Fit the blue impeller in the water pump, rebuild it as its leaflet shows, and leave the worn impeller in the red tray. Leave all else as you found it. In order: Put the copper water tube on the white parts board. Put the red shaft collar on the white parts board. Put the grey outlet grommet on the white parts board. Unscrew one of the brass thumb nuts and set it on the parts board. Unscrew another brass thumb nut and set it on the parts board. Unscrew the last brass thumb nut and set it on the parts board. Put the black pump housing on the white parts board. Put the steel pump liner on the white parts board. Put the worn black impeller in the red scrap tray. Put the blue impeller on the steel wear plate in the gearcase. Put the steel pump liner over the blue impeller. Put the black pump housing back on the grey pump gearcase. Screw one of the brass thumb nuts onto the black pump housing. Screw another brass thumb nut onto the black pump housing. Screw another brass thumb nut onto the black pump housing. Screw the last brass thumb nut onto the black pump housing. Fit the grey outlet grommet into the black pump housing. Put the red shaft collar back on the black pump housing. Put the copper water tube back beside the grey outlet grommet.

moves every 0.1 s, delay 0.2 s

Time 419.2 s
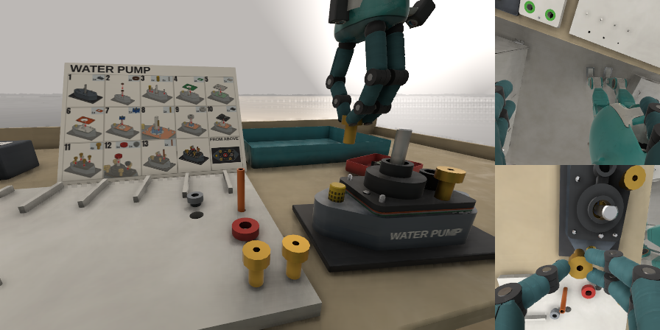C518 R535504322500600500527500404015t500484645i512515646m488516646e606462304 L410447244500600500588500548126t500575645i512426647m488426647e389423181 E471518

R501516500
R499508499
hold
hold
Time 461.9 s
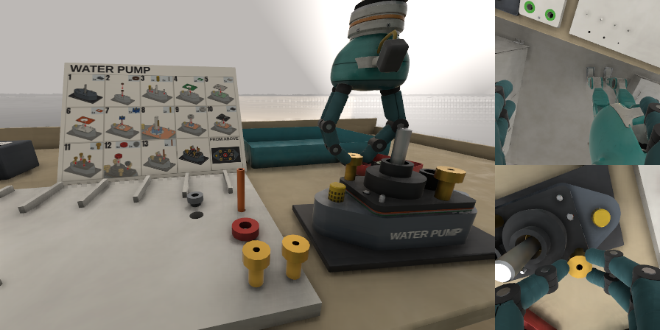C518 R538518324500600500401500516016t500483645i512516646m488516646e610464301 L410448244500600499588501548126t500575645i512426647m488426647e389423181 E471518

R500500501500456500500
R499500501499446500500
R499500501499442500500
R500500501500442500500
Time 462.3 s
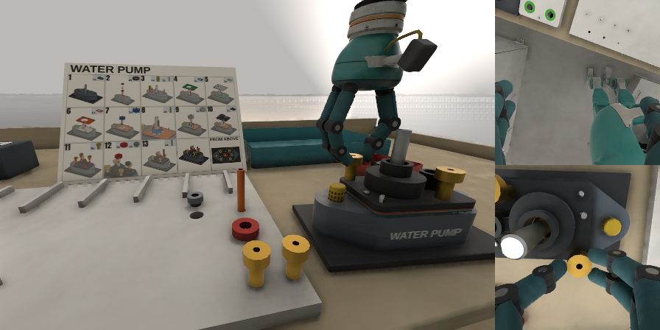C518 R538518324500600500407500463021t500481645i512519646m488518646e609466302 L410448244500600499588501548126t500575645i512426647m488426647e389423181 E471518

R500500500500442500500e500499500
R499500500500441500500
R499500500500442501500
R499501500499446500500
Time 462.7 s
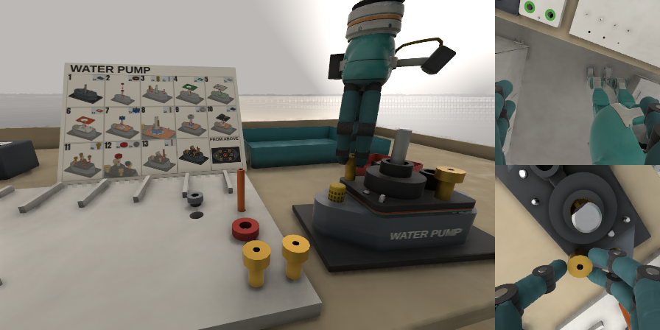C518 R538518324500600500460500408021t500481645i512519646m488518646e609466302 L410448244500600499588501548126t500575645i512426647m488426647e389423181 E471518

R499500500500466500500
hold
hold
R500500501500500500500
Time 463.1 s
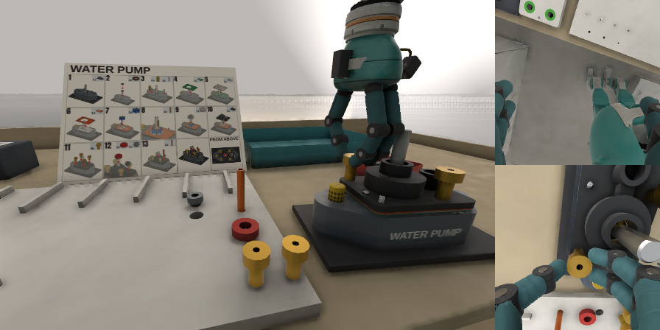C518 R537518324500600500533500406021t500481645i512519646m488518646e609467302 L410448244500600499588501548126t500575645i512426647m488426647e389423181 E471518

hold
R500500500
Rt500502501i500501500m500497501
R500500500500501500500t500503501
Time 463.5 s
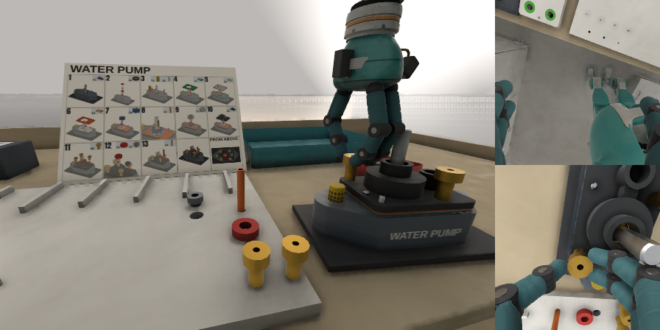C518 R537518324500600500533500406021t500481645i512519646m488518646e609467303 L410448244500600499588501548126t500575645i512426647m488426647e389423181 E471518

R500500500500502500500t500499500i500499500m500501500
R500500500500503500500t500504498i500494499m500497498
R500500500500506500500t500507497i500492498m500495498
R501500500500516500500t500505498i500495498m500496498
R501500500500529500500t500506498i500494498m500495499
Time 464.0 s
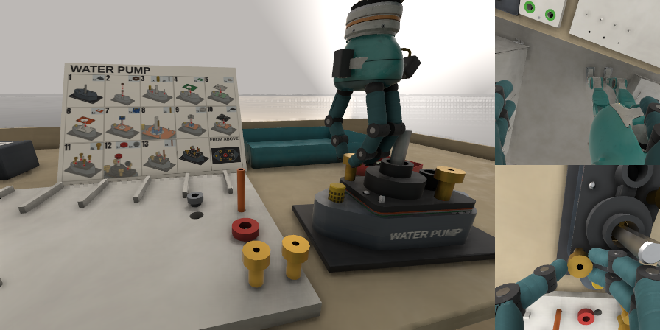C518 R537518324500600500531500405019t500482645i512519646m488518646e609467302 L410448244500600499588501548126t500575645i512426647m488426647e389423181 E471518

R501499500500543500500t500508497i500493498m500494498
R501499500500553499500
R501500500500557499500t500509496i500492497e500495500
R501500500501559500500t500511495i500491496m500492497
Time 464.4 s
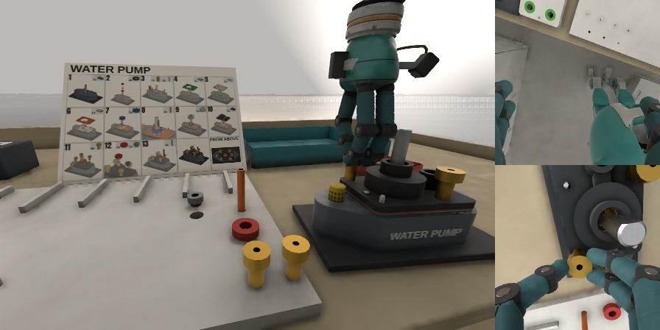C518 R538518324500600500488500401017t500483645i512517646m488516646e609467302 L410448244500600499588501548126t500575645i512426647m488426647e389423181 E471518

R501499499501559500500t500512495i500489496m500491497
R500499499500558500500
R500499499500558500500t500514494i500488496m500489496
R500499499500554500500
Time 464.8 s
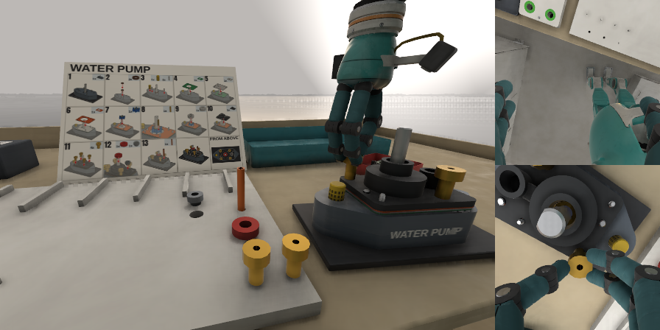C518 R538518324500600500416500446016t500484644i512517646m488516646e610465302 L410447244500600499588501548126t500575645i512426647m488426647e389423182 E471518

R500499499500534500500
Rt500509497i500492498m500494498
hold
hold
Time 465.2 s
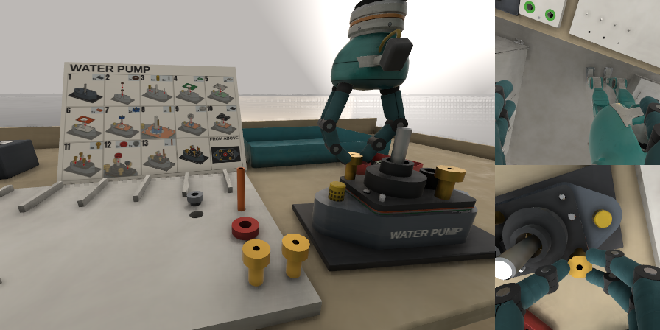C518 R538518324500600500401500517015t500484644i512516646m488515646e610464302 L410447244500600499588501548126t500575645i512426647m488426647e389423181 E471518

hold
R500500500500499499500t500507497i500494498m500495498
R500500500500496499500t500503499i500498499m500498499
R500500500500483500500t500499500i500501500m500501500
R500500501500469501500t500498500i500502500m500502500
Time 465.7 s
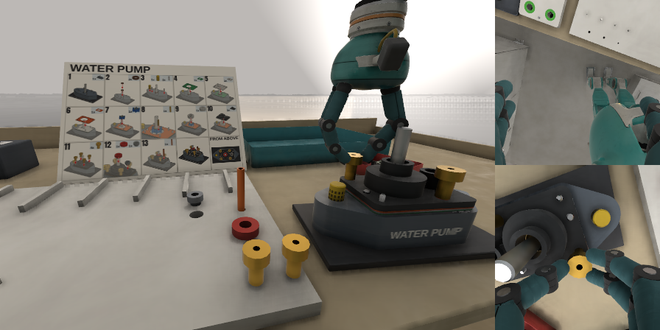C518 R538518324500600500401500515016t500483645i512517646m488516646e610465302 L410447244500600499588501548126t500575645i512426647m488426647e389423181 E471518

R500500501500456500500m500502500
R500500501500447500500e498500501
R499500500499442500500
R499500500499441500500
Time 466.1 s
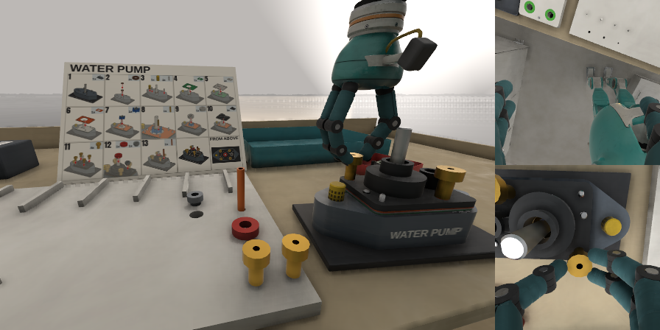C518 R538518324500600500404500473020t500481645i512519646m488518646e610465302 L410447244500600499588501548126t500575645i512426647m488426647e389423182 E471518

R499500501500442500500
R499500501500442501500
R499500500499441501500e500500500
R500500500500446500500
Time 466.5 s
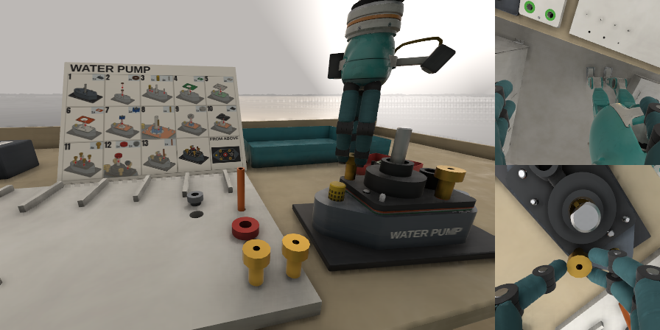C518 R538518324500600500471500404021t500481645i512520646m488518646e609466302 L410447244500600499588501548126t500575645i512426647m488426647e389423182 E471518

R500500500500467500500
R500500500500489500500
R500500500500498500500
Rm500501500
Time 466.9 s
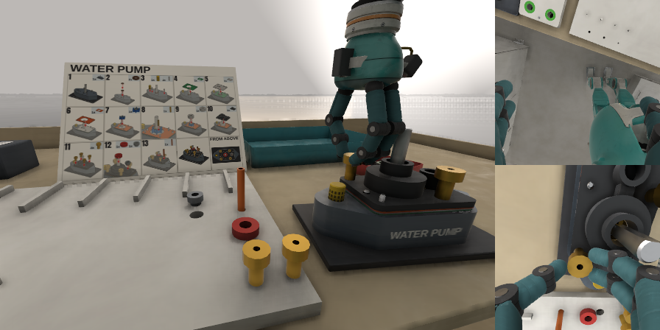C518 R537518324500600500531500405021t500481645i512519646m488519646e609467303 L410447244500600499588501548126t500575645i512426647m488426647e389423182 E471518

Rt500502501i500496500m500502501
R500500500500501500500t500502500i500498500m500498500
R500500500500502500500t500509497i500493498m500493498
R500500500500503500500t500510496i500492497m500491497
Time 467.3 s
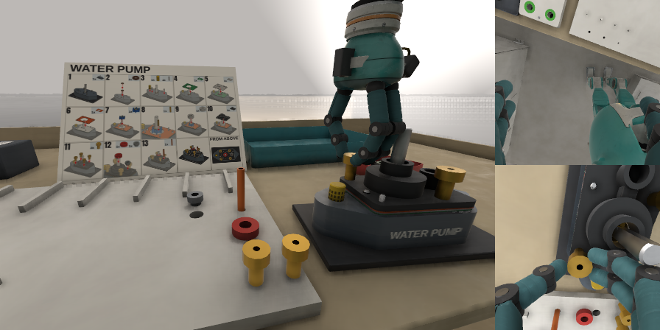C518 R537518324500600500533500406021t500481645i512518647m488520646e609467303 L410447244500600499588501548126t500575645i512426647m488426647e389423182 E471518

R500500500500506500500t500508497i500494498m500494498
R500500500500516500500t500509497i500493498m500493498
R501500500500529500500
R501500500500543500500t500511496i500491497m500491497
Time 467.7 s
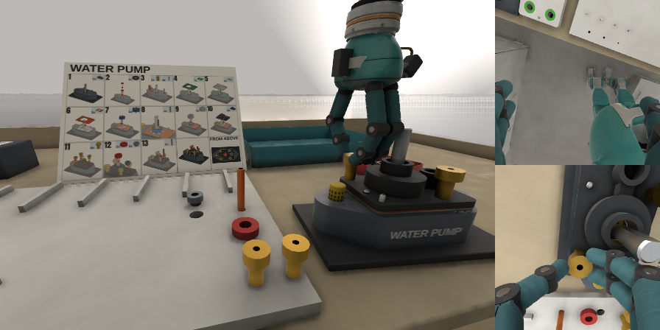C518 R537518324500600500525500403017t500483645i512517646m488518646e609467303 L410447244500600499588501548126t500575645i512426647m488426647e389423181 E471518

R500500500501553499500m500490497
R500500500501557499500t500511496
R500499499500558500500
R500499499500558500500t500513495i500490497m500490497e501495499
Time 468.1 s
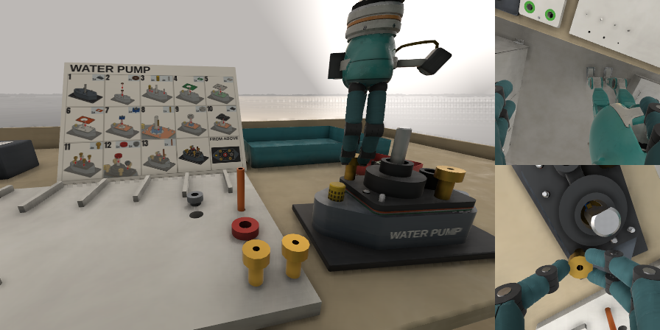C518 R538518324500600500458500409015t500484644i512516646m488517646e609466302 L410447244500600499588501548126t500575645i512426647m488426647e389423181 E471518

R500500500501559500500t500515494i500490496m500488496
R500499500501559500500
R500499500500555500500
R499500501500535500500i500491497
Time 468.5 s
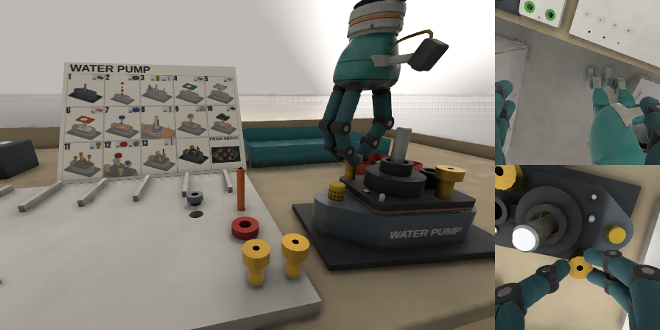C518 R538518324500600500403500475014t500484645i512514646m488516646e610465302 L410447244500600499588501548126t500575645i512426647m488426647e389423182 E471518

hold
R500500500500499500500
hold
hold
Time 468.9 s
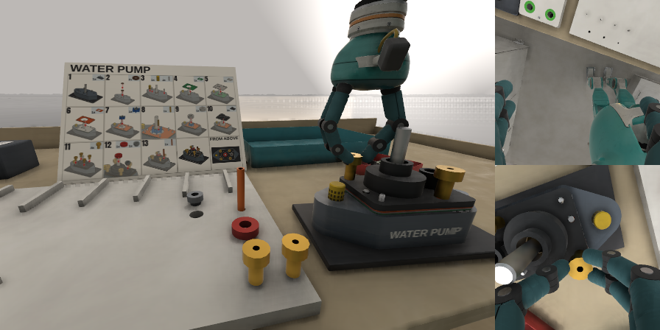C518 R538518323500600500401500514014t500484645i512513645m488517646e610464302 L410447244500600499588501548126t500575645i512426647m488426647e389423182 E471518

R500500501
hold
Rt500513495i500494498m500488496
Rt500505498i500497499m500495499
Rt500499500i500501500m500501500
Rt500498500i500502500m500502500
Rt500497500i500503500m500503500
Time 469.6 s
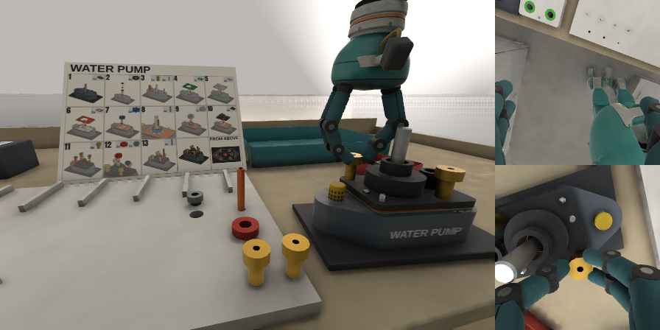C518 R538518323500600499401500513015t500483645i512514646m488518646e610464302 L410447244500600499588501548126t500575645i512426647m488426647e389423182 E471518

Rt500497500i500504500m500504500
Rt500496500i500507500m500504500
Ri500507500m500502500
Rt500497500i500506500
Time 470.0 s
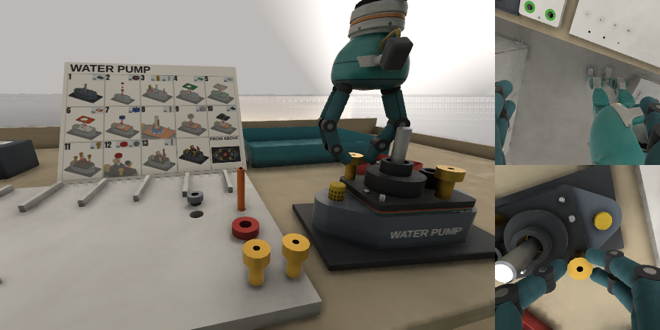C518 R538518323500600499401500514022t500480645i512517646m488521646e610464302 L410447244500600499588501548126t500575645i512426647m488426647e389423182 E471518

Ri500502501
hold
hold
hold
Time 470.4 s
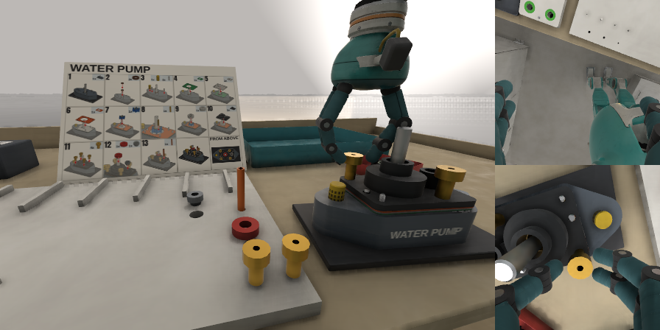C518 R538518323500600499401500514030t500476645i512523647m488523647e610464302 L410447244500600499588501548126t500575645i512426647m488426647e389423182 E471518

hold
R499490499
R497480497500501500500
R485482487500508500500
R471490474500517500500
R465498468500527500500
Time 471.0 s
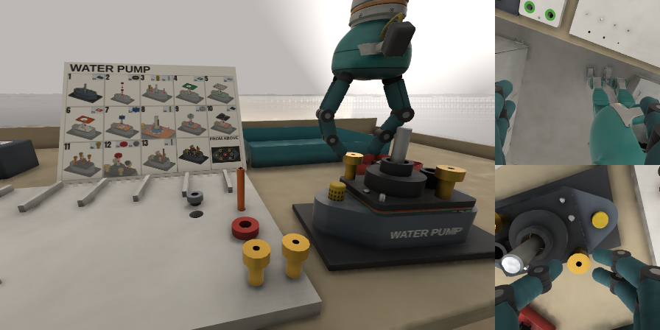C518 R538513323500600500401500514030t500476645i512523647m488523647e609463302 L410447244500600499588501548126t500575645i512426647m488426647e389423182 E471518

R465504468500535500500
R466507469500538499500
R467508470500539500500
R467510470500539500500
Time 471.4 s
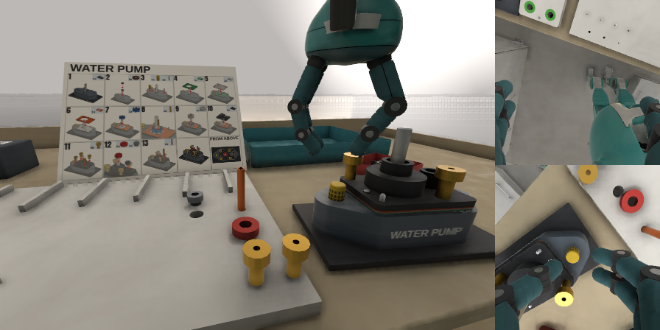C518 R524512310500600500414500550030t500476645i512523647m488523647e598467310 L410447244500600499588501548126t500575645i512426647m488426647e389423182 E471518

R468512471500538500500
R471514473500532500500
R475515476500525501500
R482515484500515501500
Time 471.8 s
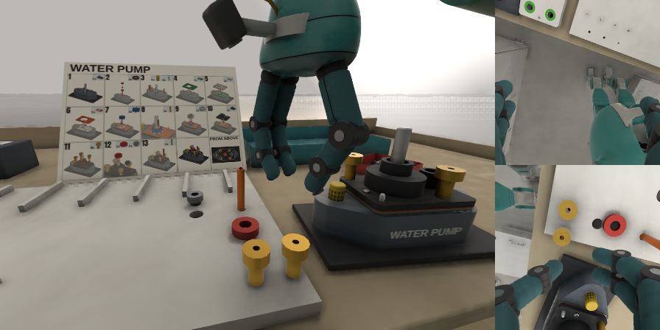C518 R507517295501600500461500592030t500476645i512523647m488523647e576473318 L410447244500600499588501548126t500575645i512426647m488426647e389423182 E471518

R490512491500506500500e488505501
R496507496500502500500e495501500
hold
hold
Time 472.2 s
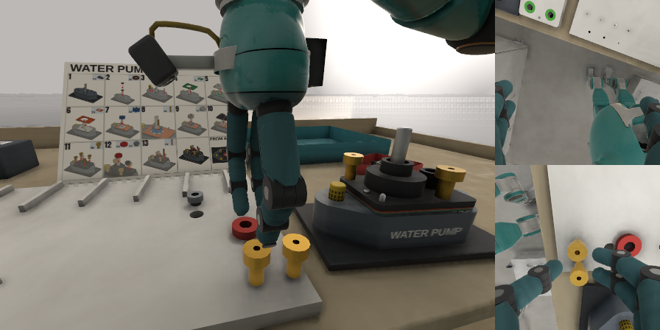C518 R501523289500600500479500598030t500476645i512523647m488523647e569475318 L410447244500600499588501548126t500575645i512426647m488426647e389423181 E471518

hold
R501506499
R501511499
R500512499
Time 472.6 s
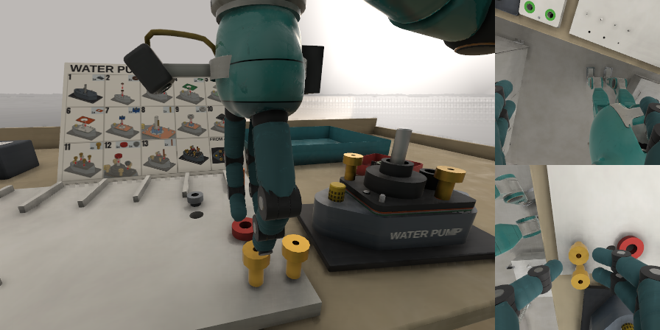C518 R500524289500600500479500598030t500476645i512523647m488523647e569476318 L410448244500600499588501548126t500575645i512426647m488426647e389423181 E471518

R500511500
R500510500
R500509500
R500505500
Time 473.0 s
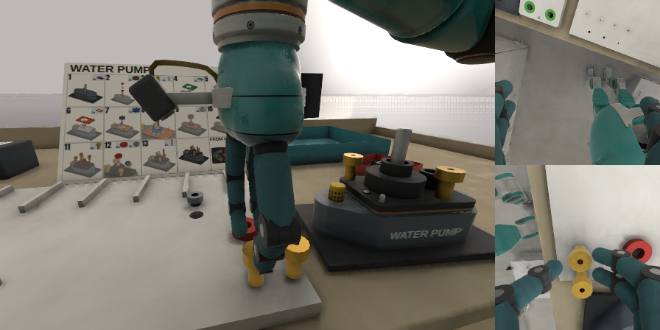C518 R501528289500600500479500598030t500476645i512523647m488523647e569479318 L410448244500600499588501548126t500575645i512426647m488426647e389423181 E471518

hold
hold
Rt500504500i500495500m500495500
hold
Rt500504500i500494500m500495500
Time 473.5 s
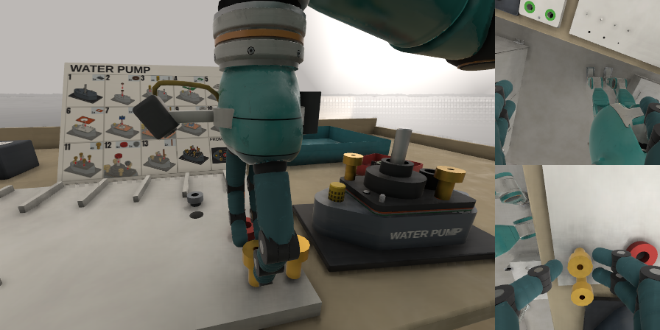C518 R501531289500600500479500598030t500476645i512523647m488523647e569480318 L410448244500600499588501548126t500575645i512426647m488426647e389423181 E471518

Rt500504500i500495500m500495500
Rt500504500
Rt500503499i500497499m500497499
Rt500509497i500492497m500493497
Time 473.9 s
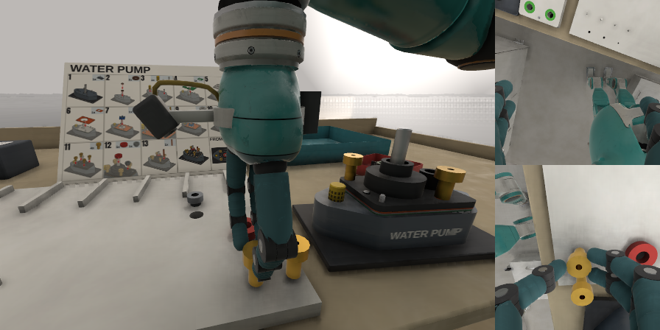C518 R501531289500600500479500598019t500481645i512517647m488517647e569480318 L410448244500600499588501548126t500575645i512426647m488426647e389423181 E471518

Rt500515494i500488495m500488495
Rt500515493i500488495
Rt500516493i500487495m500487495
Rt500515494
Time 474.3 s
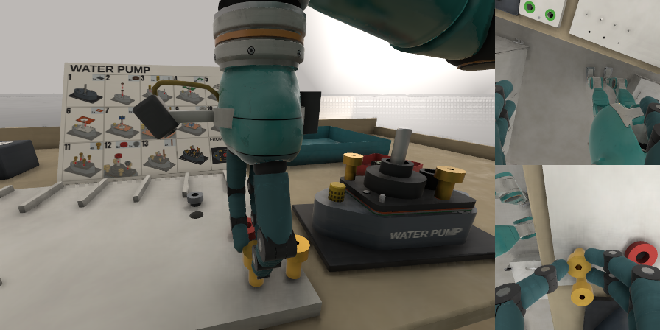C518 R501531289500600500479500598015t500483645i512515646m488516646e569480318 L410448244500600499588501548126t500575645i512426647m488426647e389423181 E471518

hold
hold
R500488500
R501475500
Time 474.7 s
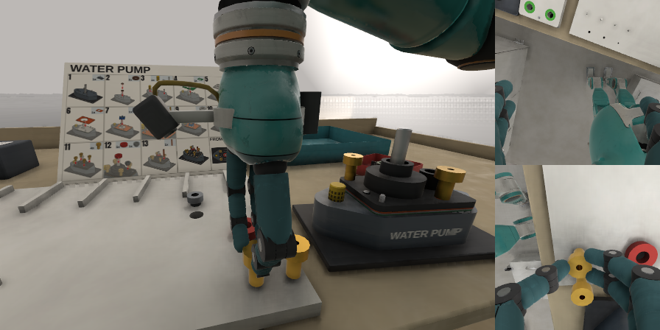C518 R501531289500600500479500598014t500484644i512515646m488515646e569480318 L410448244500600499588501548126t500575645i512426647m488426647e389423181 E471518

R503466503
R508461506500498500500
R522461515500491500500
R536465524499482500500
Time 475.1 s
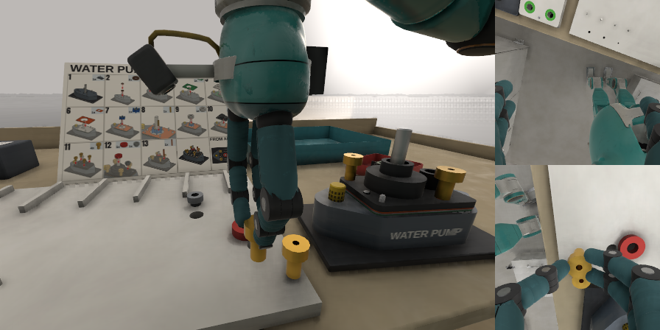C518 R501521289500600500479500598014t500484644i512515646m488515646e570475318 L410448244500600499588501548126t500575645i512426647m488426647e389423181 E471518

R544469528499471500500
R545472529500463500500
R544476529500460499500
R543480528500458499500
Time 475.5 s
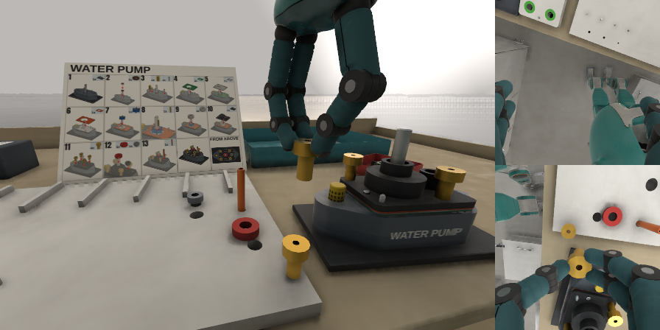C518 R515505298499600500454500589014t500484644i512515646m488515646e587465314 L410448244500600499588500548126t500575645i512426647m488426647e389423181 E471518

R541484528500458500500
R541487528500458500500
R542492527500459499500
R542499527500460499500
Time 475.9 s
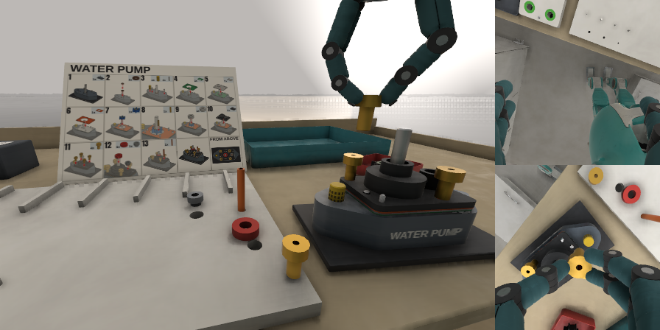C518 R535496311499600500411499545014t500484644i512515646m488515646e607459303 L410448244500600499588500548126t500575645i512426647m488426647e389423181 E471518

R538514524500468500500
R532529520501478500500
R520536513501488500500
R507535505
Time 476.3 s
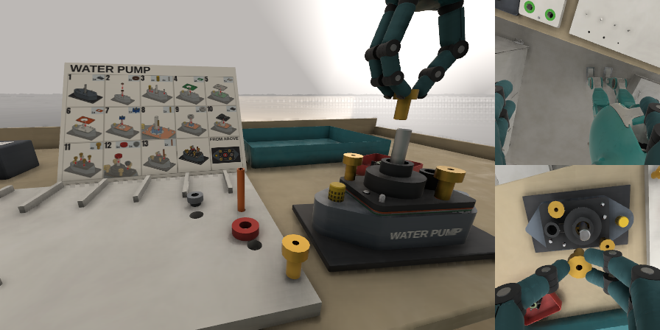C518 R555499324499600499401499487014t500484644i512515646m488515646e621452288 L410448244500600499588500548126t500575645i512426647m488426647e389423181 E471518

R501529500500499499500
R500520499
R500511500
hold
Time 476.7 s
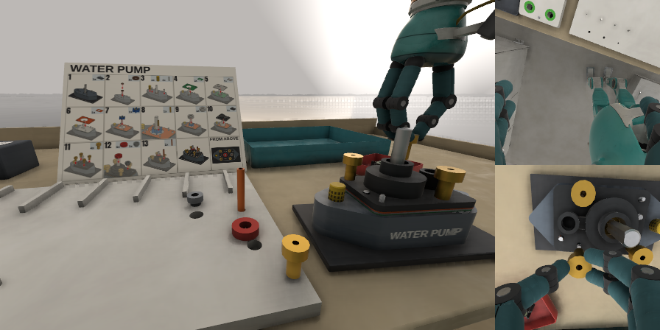C518 R558513326500600499402500480014t500484644i512515646m488515646e622453287 L410448244500600499588501548126t500575645i512426647m488426647e389423181 E471518

hold
hold
R499500500
R499502499
R500503499
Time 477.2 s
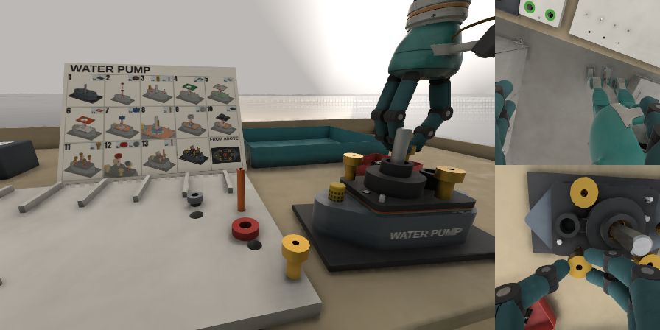C518 R558515326500600500402500480014t500484644i512515646m488515646e622454287 L410448244500600499588501548126t500575645i512426647m488426647e389423181 E471518

R500504500
R500504500
R500504500
R500502500
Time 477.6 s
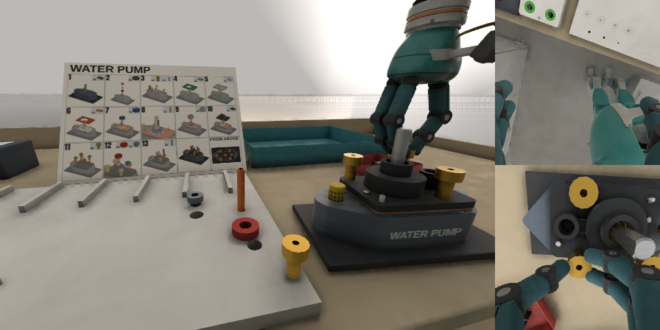C518 R558516326500600500402500480014t500484644i512515646m488515646e622454287 L410448244500600499588501548126t500575645i512426647m488426647e389423181 E471518

R500501500
hold
hold
R500500499500511500500
R500500499500525500500
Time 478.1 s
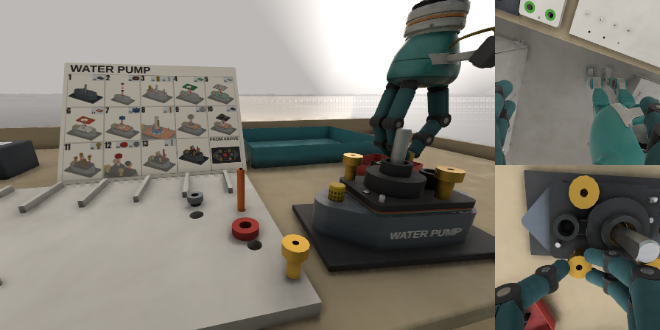C518 R558517326500600500402500480014t500483644i512515646m488515646e622454288 L410448244500600499588501548126t500575645i512426647m488426647e389423181 E471518

R500500499500536500500
R500500499501544500500
R500500499501548500500
R500500499500549500500
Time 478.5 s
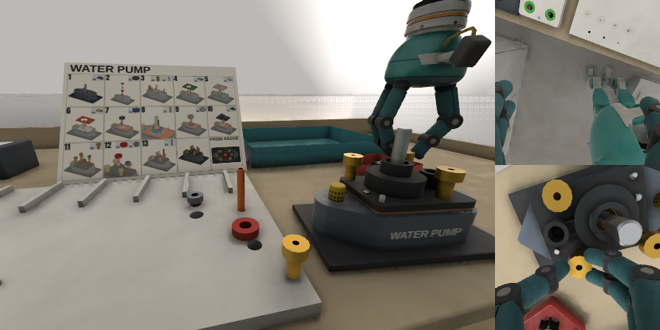C518 R558517326500600500405500530014t500483644i512515646m488515646e622454287 L410448244500600499588501548126t500575645i512426647m488426647e389423181 E471518

R499500499500549500500
R499500499500549500500
R499500499500549500500
R499500499500549500500e498495500
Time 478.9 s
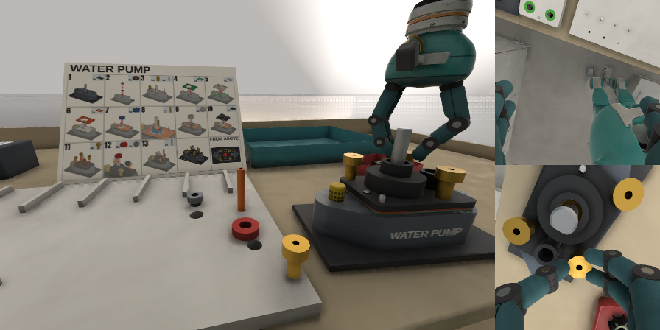C518 R558517325500600500443500582014t500484644i512515646m488515646e622454287 L410448244500600499588501548126t500575645i512426647m488426647e389423181 E471518

R499500499500549499500
R499500499500546499500
R499500499500529500500
hold
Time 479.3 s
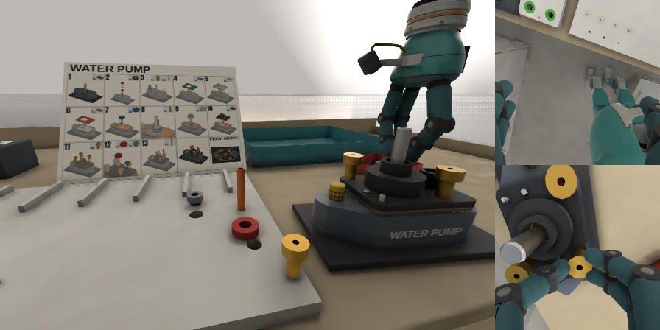C518 R557517325500600500514500599014t500484644i512515646m488515646e622452287 L410447244500600499588501548126t500575645i512426647m488426647e389423182 E471518

hold
R500500499
Rt500511496i500490497m500490497
R500500499500499500500t500504499i500497499m500497499
R500500499500495500500t500499500i500501500m500501500
R500500499500482500500t500498500i500502500m500502500
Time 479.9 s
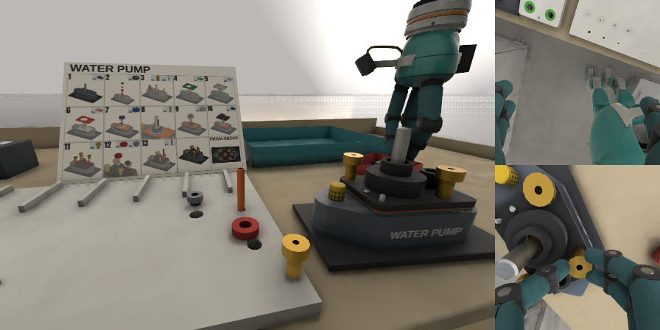C518 R557517325500600500530500595015t500484645i512515646m488516646e622452287 L410447244500600499588501548126t500575645i512426647m488426647e389423181 E471518

R500501499500469500500t500497500i500502500m500502500
R500501500500460500500
R500500500500456500500t500500499i500500499
R501499500500454500500m500499499
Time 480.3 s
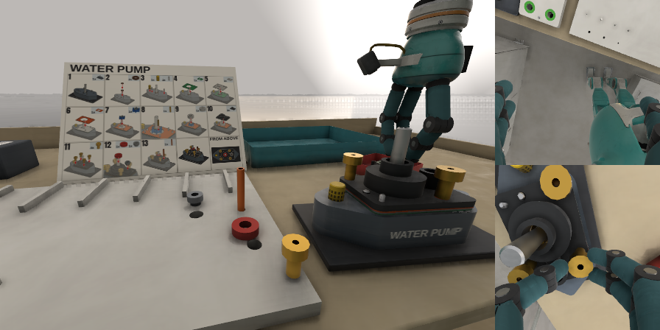C518 R558517325500600500497500600021t500481645i512519647m488519647e622452287 L410447244500600499588501548126t500575645i512426647m488426647e389423182 E471518

R501499500500453500500
R501500501499453500500
R501501501499454500500
R500500500500454501500t500500501
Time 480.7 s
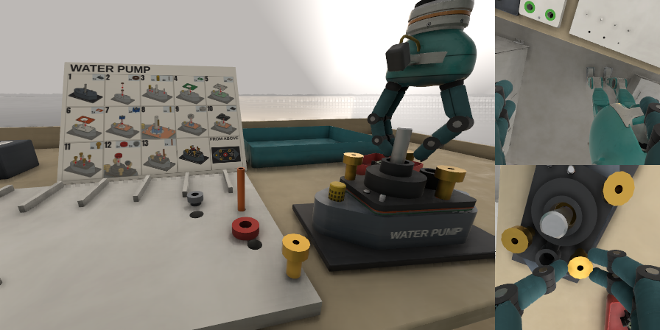C518 R558517325500600501440500580020t500481644i512519646m488519646e622452287 L410447244500600499588501548126t500575645i512426647m488426647e389423181 E471518

R500499501500453501500t500500501
R500500501500453500500
R500501501500457500500
R500500500500473500500
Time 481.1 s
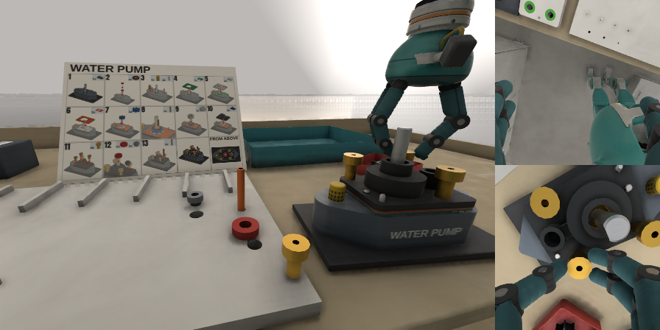C518 R558517325499600500402499521021t500481645i512519646m488519646e622452287 L410447244500600499588501548126t500575645i512426647m488426647e389423181 E471518

hold
Rt500501499
R500500500500500500500
hold
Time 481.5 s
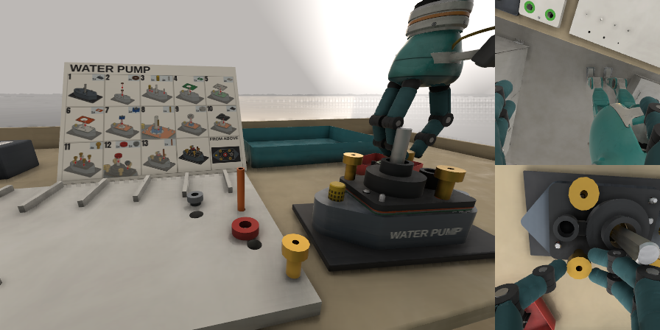C518 R558517326500600500402500480021t500480645i512519646m488519646e622453287 L410447244500600499588501548126t500575645i512426647m488426647e389423181 E471518

Rt500499501i500497501m500498501
R500500500500501500500t500498501i500496501m500497501
R500500501500502500500m500496501
R500500501499503500500t500506498i500497498m500497498
R500500500500505500500t500513495i500492496m500492496
R501500500500516499500t500514495i500491496m500491496
